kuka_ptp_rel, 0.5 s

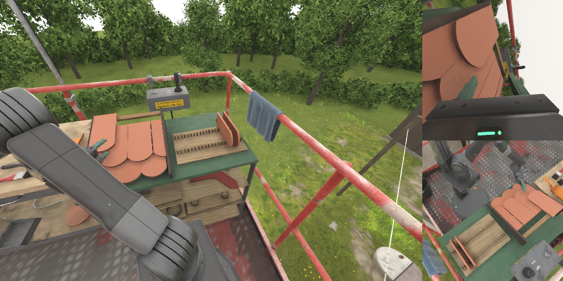R joints -37 51 82 82 -69 -126, 646 168 170, 83 -53 -15, 2 -24 97, 70. Torso joints 463. Base. Camera -94 -38 693, 67 -36 -65, -47 -88 0

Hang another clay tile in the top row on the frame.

PTP_REL {A1 8.59, A2 -7.00, A3 16.18, A4 -9.62, A5 7.78, A6 22.67}
GRIP(28.4)
